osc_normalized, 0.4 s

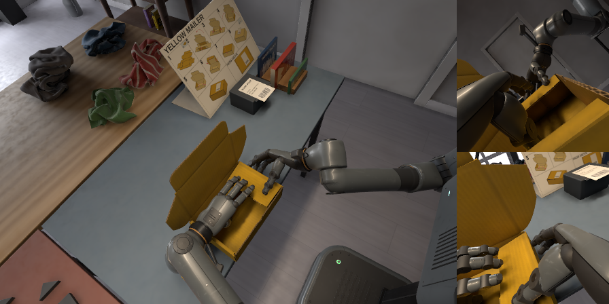R 510 -33 67, 35 69 -63, 77 -60 -24, 86, tips 18 -6 124, 28 99 125, 6 93 124, -16 90 121. L 526 68 57, 0 -66 -75, 12 74 -66, 96, tips 17 14 121, 30 -110 121, 6 -111 123, -18 -111 119. Base. Camera 328 304 794, 36 -42 -83, -84 -53 -10

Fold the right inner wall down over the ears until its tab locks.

[-0.004, -0.013, -0.018, -0.021, -0.097, 0.067, -0.75, 0.000, 0.000, 0.000, 0.000, 0.000, 0.000, 0.000, 0.000, 0.000, 0.000, 0.000, 0.000, 0.004, -0.057, -0.075, 0.391, -0.030, 0.029, -1.00, -0.002, 0.015, -0.010, 0.000, 0.000, 0.000, 0.000, 0.000, 0.000, 0.000, 0.000, 0.000, 0.000, 0.000, 0.000]
